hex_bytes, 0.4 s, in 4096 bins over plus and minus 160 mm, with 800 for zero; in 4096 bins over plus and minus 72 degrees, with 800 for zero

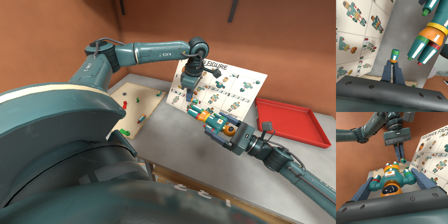R 180 371 324, -75 -6 66, 66 0 75, 102. L 95 356 459, -2 100 3, -45 2 -89, 7. Base. Head 47 44. Camera 526, 0 69 72, 100 0 0

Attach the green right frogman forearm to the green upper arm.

8008008008008008002ACB0087280A7F87F99A1FFF800800800800800
